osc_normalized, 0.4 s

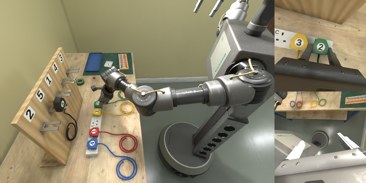R 254 -184 516, 26 35 -90, 63 -77 -12, 110. L 733 264 53, 46 19 -87, 38 -93 0, 49. Camera 365 715 739, 18 -66 -72, -95 -30 3

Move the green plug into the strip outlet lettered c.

[0.000, 0.000, 0.000, 0.000, 0.000, 0.000, -1.00, 0.005, 0.001, 0.092, 0.008, -0.038, 0.000, 0.37]
